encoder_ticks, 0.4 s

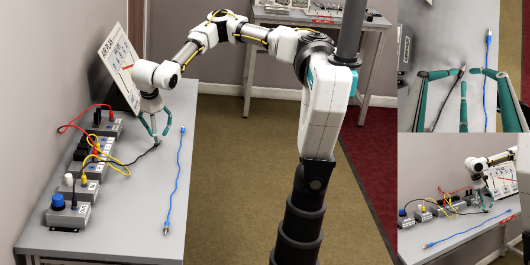R joints 91 45 -106 112 82 -95 -89, 510 -266 42, -11 -32 -94, -93 38 -2, 33, tips 0 -23 199, 20 12 199, -20 11 199. Torso joints 384. Base. Camera 284 1251 894, 5 -88 -47, -99 -9 7
3082,2557,842,3328,2982,965,1036,33,0,-23,199,20,12,199,-20,11,199,384,0,0,2048

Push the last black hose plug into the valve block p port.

3076,2557,839,3328,2972,970,1038,33,0,-23,199,20,12,199,-20,11,199,384,0,0,2048
